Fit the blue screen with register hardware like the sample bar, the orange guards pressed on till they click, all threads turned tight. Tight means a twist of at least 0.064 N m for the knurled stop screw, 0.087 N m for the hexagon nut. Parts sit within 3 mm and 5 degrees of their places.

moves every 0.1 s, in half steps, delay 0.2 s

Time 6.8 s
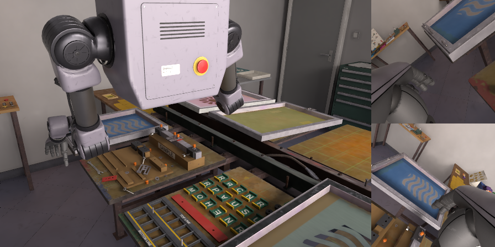C520 R470578578500600500444500583096t515488623i526605624m505606625r484606622l460602603e544578533 L363646540500600500556500417096t515512623i526395624m505394625r484394622l460398603e426588457

hold
Rm500498500
Rm500481499r501490501l500498501
Rm500456485r504458494l505476507
Rm500444462r505437467l511447495
Ri500499500m500457456r504448447l512439467
Rm500481468r501476456l508460453
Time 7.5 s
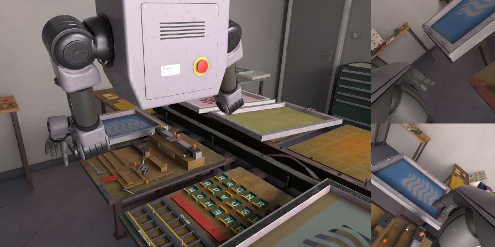C520 R470578578500600500444500583087t515488623i526605624m505574618r486579621l463588609e544578533 L363646540500600500556500417096t515512623i526395624m505394625r484394622l460398603e426588457

Rr500495478l502488465
Ri500501500m500499494r500499493l499501484
Rm500500495r500500495l500501494
Rl500500496 L493490493502500502500
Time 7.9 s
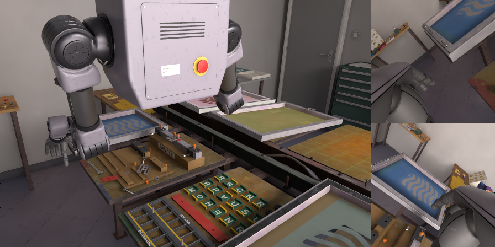C520 R470578578500600500444500583071t515488623i526604625m505544579r489540571l473537565e544578533 L363646540500600500556500417096t515512623i526395624m505394625r484394622l460398603e426588457

L479474486505498507500
Rr500500499 L462452472509496513500
L449434463510494519500
L440424456512494521500
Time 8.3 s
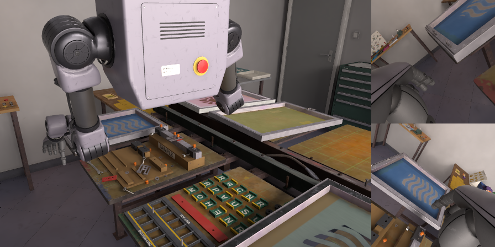C520 R470578578500600500444500583072t515488623i526605625m505544574r489540567l473537560e544578533 L360643538497600502557504418096t515512623i526395624m505394625r484394622l460398603e426589456

L438422454514494523500
L439424444512494525500
L446432435506494523500
L451440421502496524500
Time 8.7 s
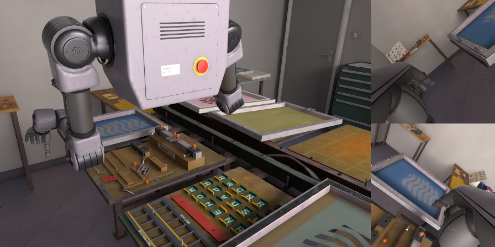C520 R470578578500600500444500583072t515488623i526605625m505544574r489540566l473537560e544578533 L347627529481598511558520421096t515512623i526395624m505394625r484394622l460398603e424592447

L454444411500498524500
L464452406496500524500
L471450403494502526500
L481448402489506527500
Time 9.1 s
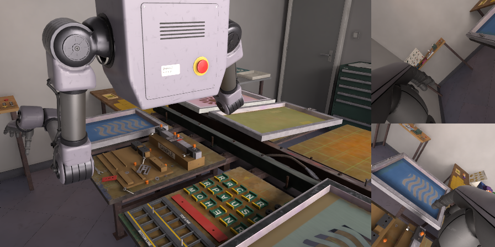C520 R470578578500600500444500583072t515488623i526605625m505544574r489540566l473537560e544578533 L337614513465593512555531423096t515512623i526395624m505394625r484394622l460398603e420594432

L489446401485510529500
L500446408484512527500
L512446415482516526500
L525446424482520524500
